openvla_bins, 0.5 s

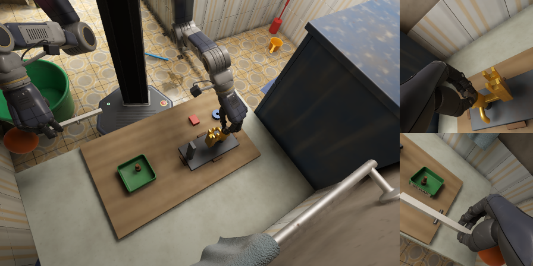R -395 -15 599, -15 45 88, 52 79 -32, 7, tips 15 33 125, 24 54 126, 6 55 125, -10 43 56, -22 42 51. L 92 -18 762, -10 52 85, -67 -66 33, 2, tips 14 -38 124, 24 -55 125, 6 -55 125, -10 -43 56, -22 -41 51. Base. Camera 783, 15 -45 -88

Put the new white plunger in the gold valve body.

128 128 128 128 128 128 0 128 128 128 128 128 128 128 128 128 128 128 128 128 128 128 129 124 120 128 128 128 39 128 141 130 130 116 130 128 118 130 128 129 129 128 128 128 128 128 128
